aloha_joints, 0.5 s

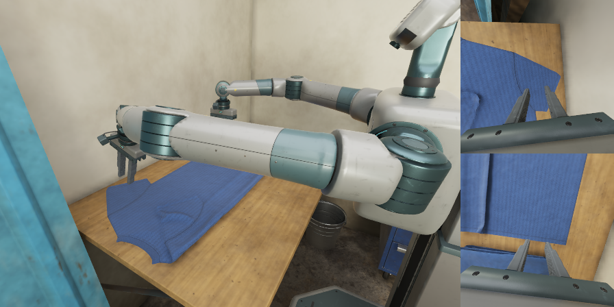R joints 94 31 -96 62 -85 88 -58, 760 -288 95, 0 0 -100, 100 -1 0, 40. L joints 97 21 -109 54 -85 64 -57, 873 221 94, 35 -1 -94, 94 -1 35, 40. Torso joints 621. Base. Camera 136 698 538, 47 -78 -41, -86 -51 -1
[1.701, 0.371, -1.897, 0.939, -1.491, 1.114, -0.998, 0.31, 1.641, 0.544, -1.668, 1.090, -1.490, 1.540, -1.017, 0.31, 0.621, 0.000, 0.000, 0.000]

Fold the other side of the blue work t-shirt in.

[1.711, 0.382, -1.900, 0.968, -1.497, 1.112, -0.980, 0.31, 1.647, 0.555, -1.667, 1.115, -1.491, 1.540, -1.003, 0.31, 0.621, 0.064, -0.001, 0.000]
